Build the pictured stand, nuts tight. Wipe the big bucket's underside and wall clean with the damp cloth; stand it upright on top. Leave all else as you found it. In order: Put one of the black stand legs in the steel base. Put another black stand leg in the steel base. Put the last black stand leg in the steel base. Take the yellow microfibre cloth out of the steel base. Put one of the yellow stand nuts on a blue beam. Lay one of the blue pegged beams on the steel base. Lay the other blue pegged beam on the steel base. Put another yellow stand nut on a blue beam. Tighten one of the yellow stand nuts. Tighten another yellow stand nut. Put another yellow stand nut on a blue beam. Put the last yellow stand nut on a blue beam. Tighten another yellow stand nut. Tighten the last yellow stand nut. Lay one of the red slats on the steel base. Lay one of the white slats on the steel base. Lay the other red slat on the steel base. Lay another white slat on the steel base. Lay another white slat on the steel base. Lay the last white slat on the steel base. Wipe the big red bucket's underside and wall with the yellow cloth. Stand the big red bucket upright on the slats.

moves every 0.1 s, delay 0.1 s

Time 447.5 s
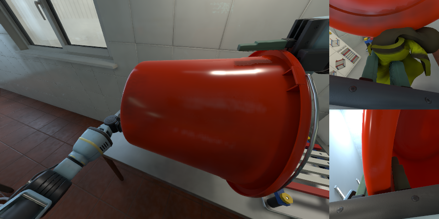C540 R538520315405510529510600499024e639541246 L485608336599497483487549414018e407607272 E500540

hold
hold
hold
hold
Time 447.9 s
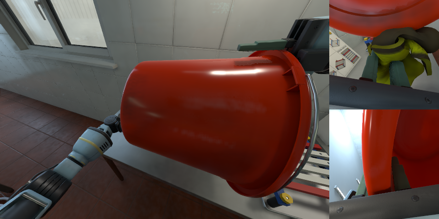C540 R538520315405510529510600499024e639541246 L485608336599497483487549414018e407607272 E500540

hold
hold
hold
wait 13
R499499498499497500500 L502496507
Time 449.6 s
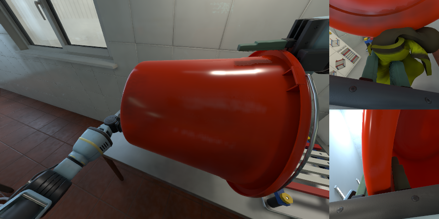C540 R538520315405510529510600499024e639541246 L485608336599497483487549414018e407607272 E500540

R499499497499495500500 L504493515502500499500
R499500497498494500500 L504491517508499498500
R499500497498494500500 L504489516515499497500
R499500497499494500500 L502486515519499497500
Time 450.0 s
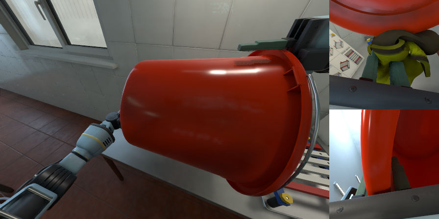C540 R538520314404510525510600500024e639541247 L486607340598496483487551415018e411604277 E500540

R499499497499496500500 L501483515519499496500
L501481516519499496500
R500499500500500501500 L503479517519499497500
L503477517519499497500
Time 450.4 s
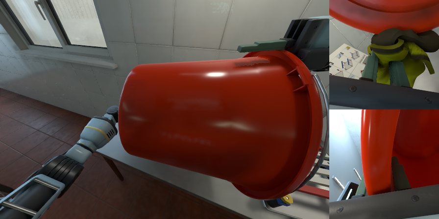C540 R538520313402510517510599499024e638542249 L487600349599496483492576435018e416599283 E500540

L502475516519499496500
L502474515519499496500
L501472513519499497500
L501471510519499497500
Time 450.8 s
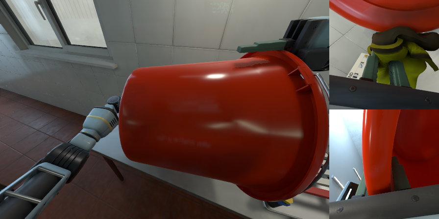C540 R538520313402511516511599499024e638542249 L488591355599496483496590456018e421591289 E500540

L501471508519499497490
L500471506519499496500e500484507
R500497500 L500470504519499496492e498485506
L499470501520499497492e498490505
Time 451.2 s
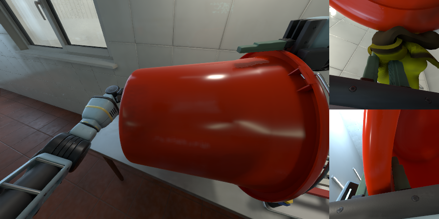C540 R538521313402512516512599498024e638541249 L488577360599496484502599486016e423583293 E500540

L498471499520500497492e498492503
L498472497519499496500e496494502
L498473495519499496500e495496500
L497473493519499496500e494498500
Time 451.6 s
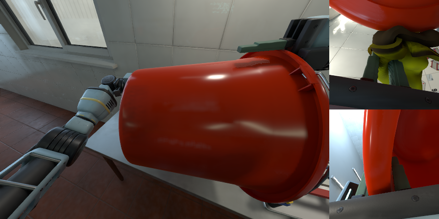C540 R538520313402512515512599498024e638541249 L488565361599497483505599512016e422579295 E500540

L497475491519500497500
L497475488520500497500
L497475486519499496500
L497477484519499496500
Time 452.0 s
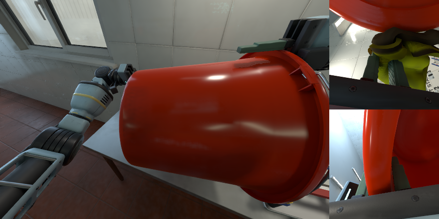C540 R538521313402513515512599498024e638541250 L487552357599497484510590543016e419578294 E500540

L496478482519500496500
L496480481519500497500
L496482479519500497500
L496484477519500496500
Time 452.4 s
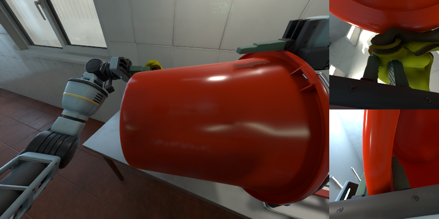C540 R537521312402513514513599497024e638541250 L485543350599496484513573567016e415580293 E500540

L495485475519500496500
L495488474519500497500
L495489473519500497500e489509493
L496492472519500497500
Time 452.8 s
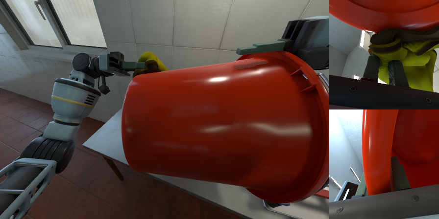C540 R537521312402515513515599497025e638541250 L483535340599496484515550585016e412584290 E500540

L495493471520500497500
L495495470520500497500
L496498471519500497500
L496501470519500497500
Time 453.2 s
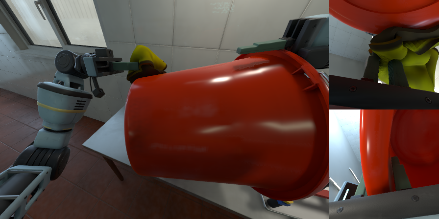C540 R538521312402516514515599497026e638540250 L481532330599496485516527595015e408588286 E500540

L496503470519500497500
L496505471519500497500
L496506471519500498500
L496508472519500498500
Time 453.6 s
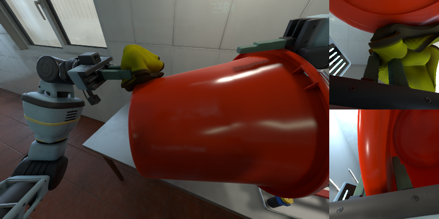C540 R538521313402516515516599498029e638540250 L479531315599495485515494599015e405595281 E500540

L496510474518500498500
L498508484511501499500
hold
hold
